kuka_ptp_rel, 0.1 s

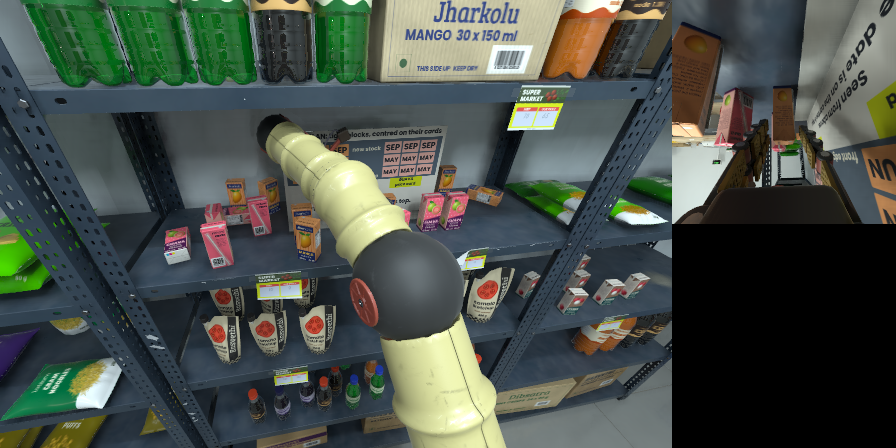R joints -18 22 7 59 -53 106 -81, 644 -28 92, 0 -81 -59, 100 -1 0, 48. Torso joints 37. Base. Head -10 32. Camera 66 177 400, 83 -15 -53, -17 -98 0

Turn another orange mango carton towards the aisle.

PTP_REL {A1 -0.72, A2 0.69, A3 -0.30, A4 -0.73, A5 -1.04, A6 1.07, A7 -0.30}
